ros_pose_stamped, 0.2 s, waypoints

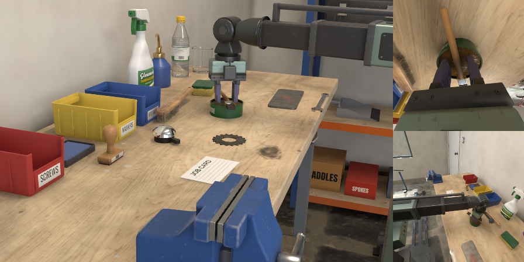R -56 -613 47, 2 1 -100, -45 90 0, 36. Camera 1242 -235 393, -89 -32 -31, -34 94 2
pose: {position: {x: -0.0560, y: -0.6130, z: 0.0469}, orientation: {x: -0.229, y: 0.973, z: 0.002, w: 0.009}}
gripper: {position: 0.0357}

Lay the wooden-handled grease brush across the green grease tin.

pose: {position: {x: -0.0562, y: -0.6125, z: 0.0469}, orientation: {x: -0.224, y: 0.974, z: 0.003, w: 0.009}}
gripper: {position: 0.0363}
